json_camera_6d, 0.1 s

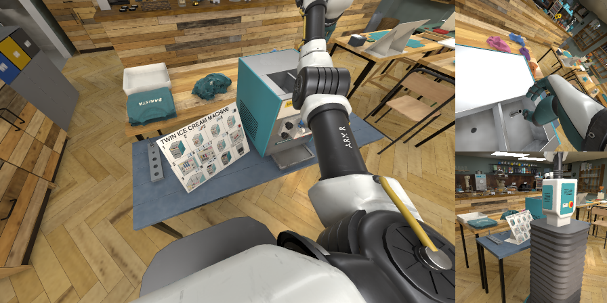R 336 -411 631, 0 55 83, 39 -77 51, 26, tips 15 26 124, 24 67 125, 6 67 125, -10 40 66, -21 39 60. Base. Head -20 52. Camera 1451, 0 -59 -80
{"arm": {"position": [0.336, -0.411, 0.631], "rotation": [-0.920, -0.326, 0.220, 0.393, -0.767, 0.507], "gripper": 0.026, "thumb": [0.015, 0.026, 0.124], "index": [0.024, 0.067, 0.125], "middle": [0.006, 0.067, 0.125], "ring": [-0.010, 0.040, 0.066], "little": [-0.021, 0.039, 0.060]}, "base": [0.000, 0.000, 0.000], "head": [-0.350, 0.902]}

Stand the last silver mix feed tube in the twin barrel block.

{"arm": {"position": [0.329, -0.412, 0.629], "rotation": [-0.920, -0.323, 0.222, 0.391, -0.769, 0.506], "gripper": 0.026, "thumb": [0.015, 0.026, 0.124], "index": [0.023, 0.068, 0.126], "middle": [0.006, 0.068, 0.125], "ring": [-0.010, 0.040, 0.065], "little": [-0.021, 0.039, 0.060]}, "base": [0.007, 0.031, 0.044], "head": [-0.350, 0.902]}
